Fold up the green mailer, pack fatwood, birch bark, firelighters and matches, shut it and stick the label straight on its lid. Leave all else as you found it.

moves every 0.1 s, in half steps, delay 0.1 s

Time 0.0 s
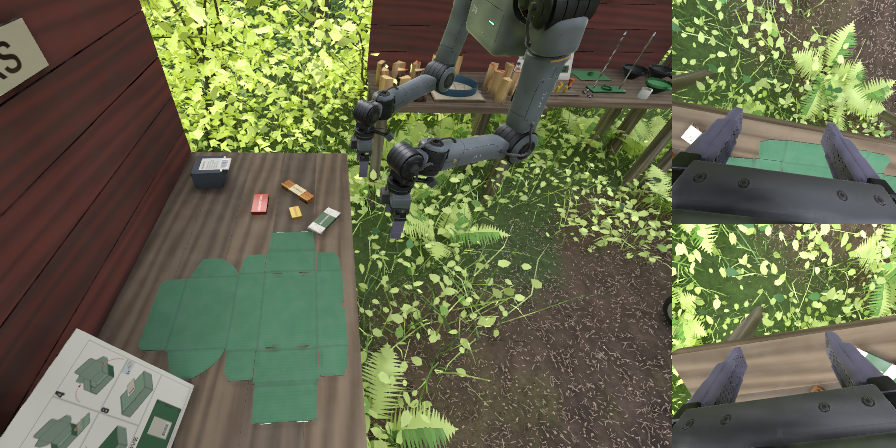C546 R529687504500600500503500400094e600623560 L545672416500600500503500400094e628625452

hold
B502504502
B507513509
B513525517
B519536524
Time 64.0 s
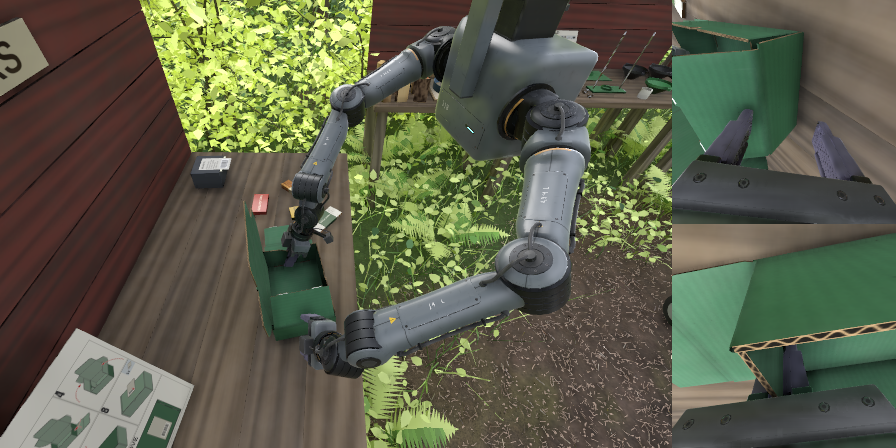C546 R467713412465593490526500403007e513615481 L485695346461573556501561421072e579606325

L482492540497500504500
L482494538495500503500
L482494538
L486500536496500501494
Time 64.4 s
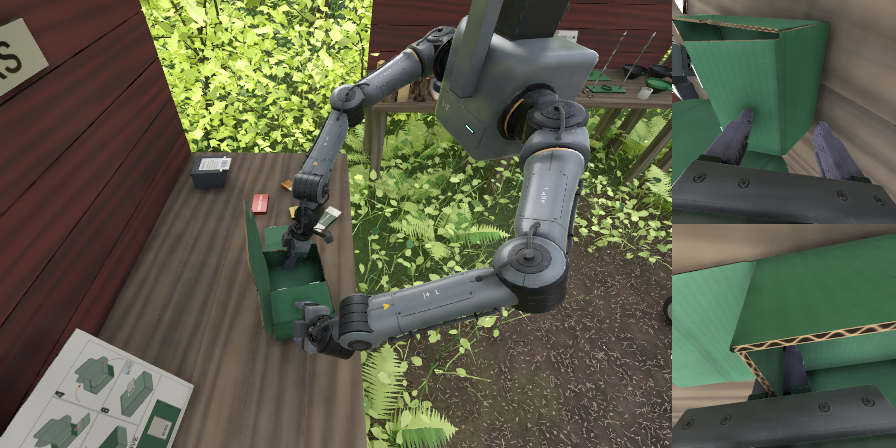C546 R467713412465593491526500403007e513615481 L481693354460574554499559419072e578606325

L491516529492500501500
L499532520490496498485
L506534511483492495500
L510528502475490492487
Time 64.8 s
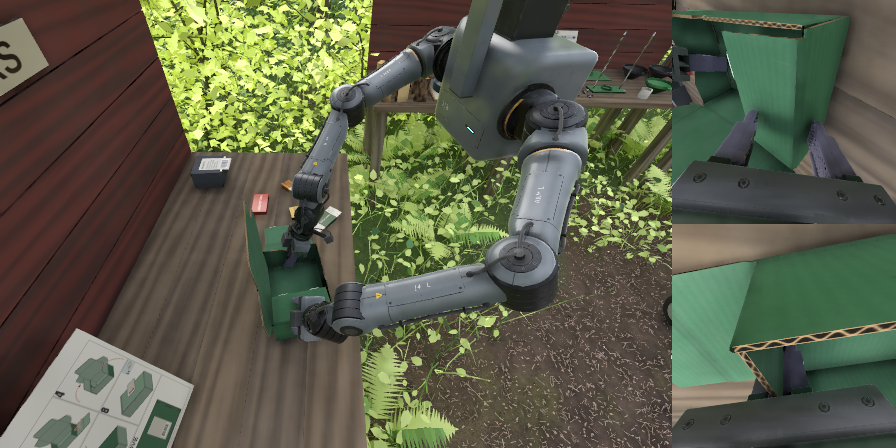C546 R467713412465593490526500403007e513615481 L479697358459579546502551414057e576607327

L510524500471490491500
L510524502471490491490e485488506
L512524498471490491490
L512522500473490492497
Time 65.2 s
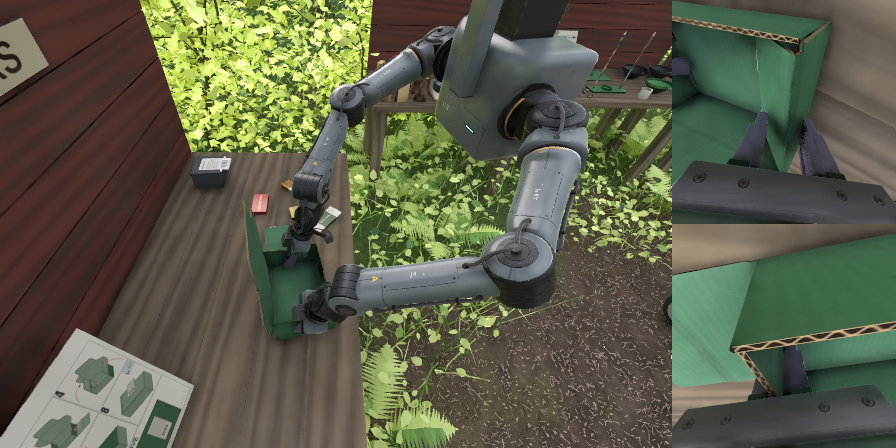C546 R467713412465593490526500403007e513615481 L480701356460589523511530405038e573605327

L510530500473488492500
L508534501471488491503
L508540503471490491500
L506540501473490492494
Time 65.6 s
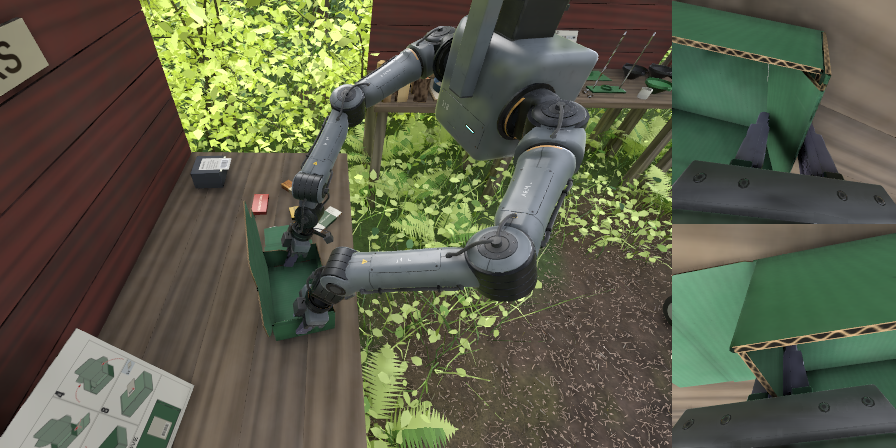C546 R467713412465593490526500403007e513615481 L481708357465594500521508403036e567607332

L509524495483494495500
L510510489494498499490
L511502483498498500480
L511500482
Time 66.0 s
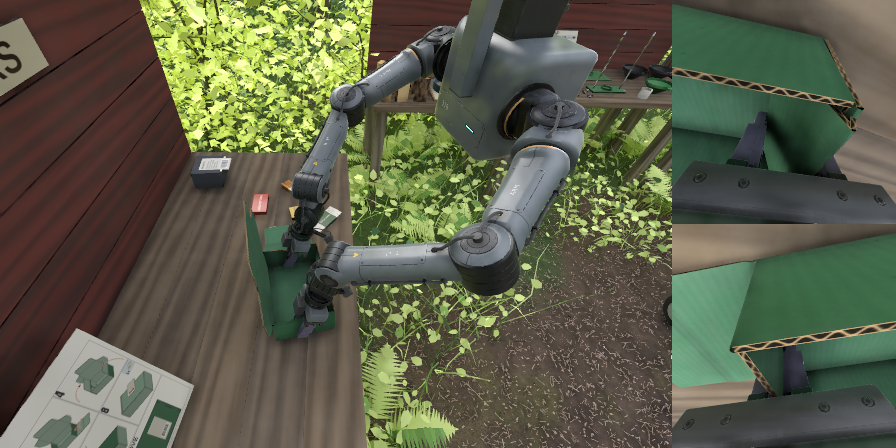C546 R467713411466593490526499403007e513615481 L481711356466594493524501403035e564608334

L509498481498500498465
hold
hold
hold
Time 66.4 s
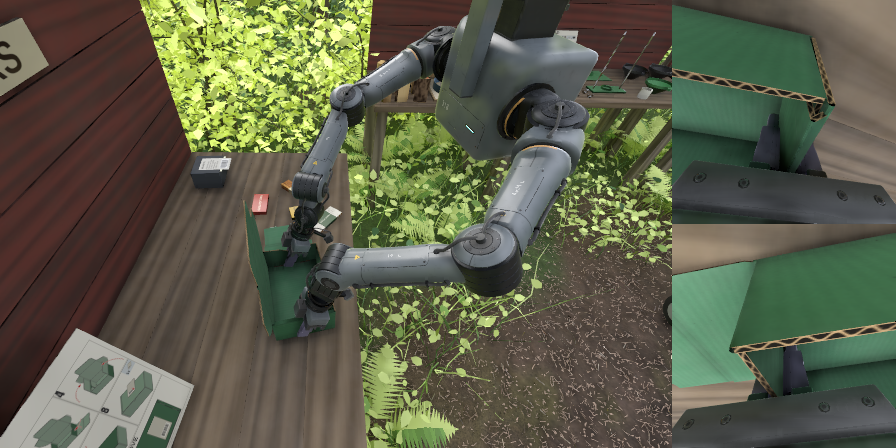C546 R467713411466593490526499403007e513615481 L482710354467594492524500403014e565607334

hold
hold
hold
hold
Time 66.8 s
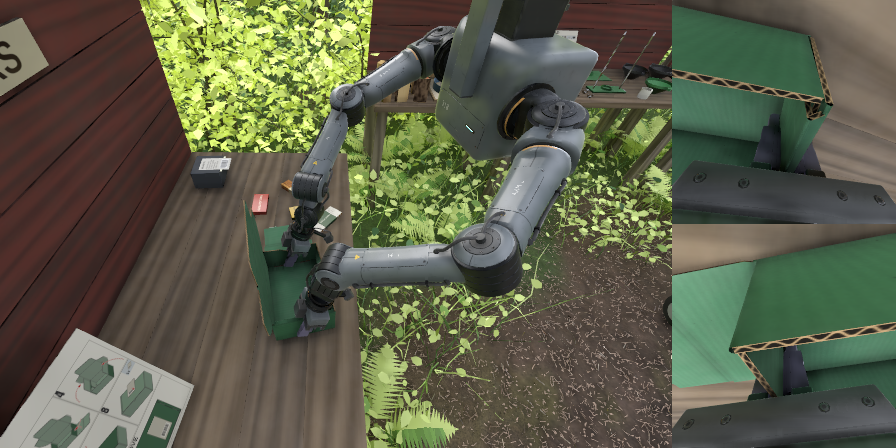C546 R467713411466593490526499403007e513615482 L482710354467594492524500403013e565607334

hold
hold
L504498501
hold
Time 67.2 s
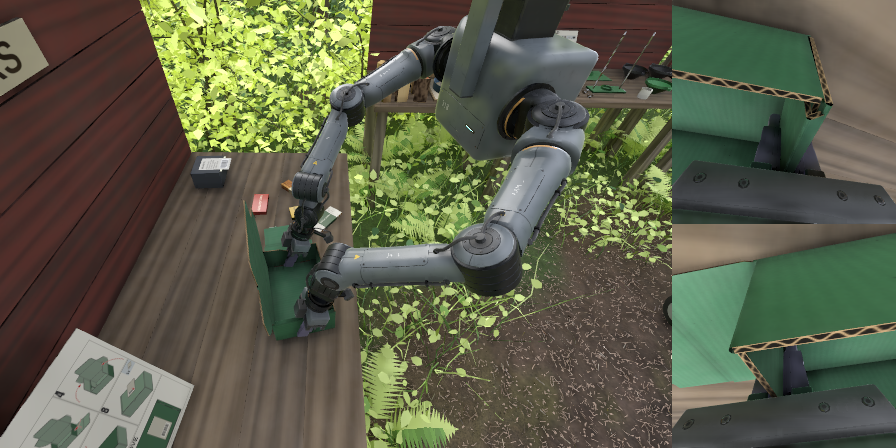C546 R467713411466593490526499403007e513615482 L482710353467594491524499403013e565607334

hold
hold
R504502501500500500500
hold
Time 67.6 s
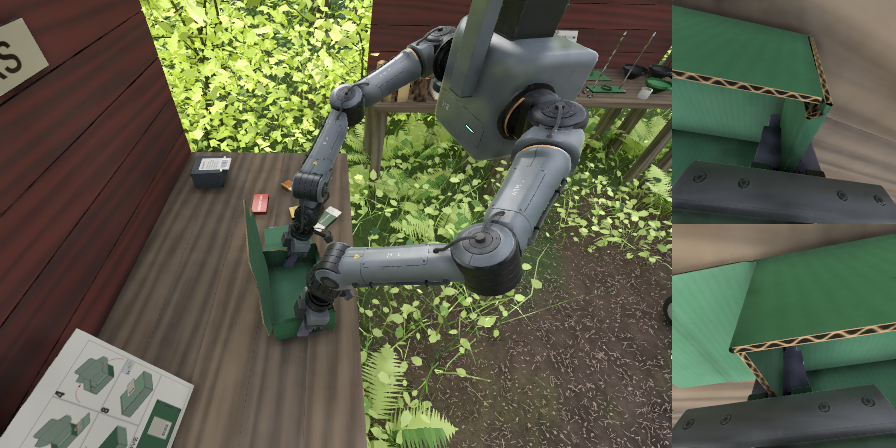C546 R467713412466593489526499403007e513615482 L482710353467594491524499403013e565607334

hold
hold
hold
hold
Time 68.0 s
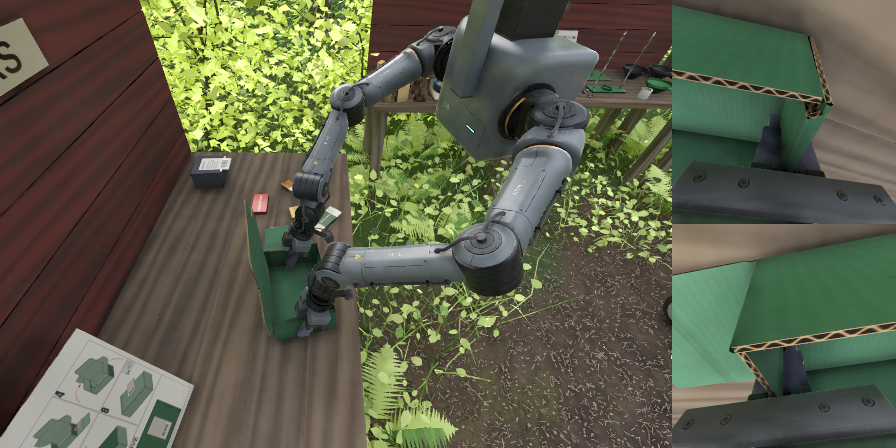C546 R468713411466593489526498403007e513615482 L482710353467594491524499403013e565607334

hold
R500500500
hold
hold
hold
R500500500500500500510 L500500502502500500504
R500500500500500500507
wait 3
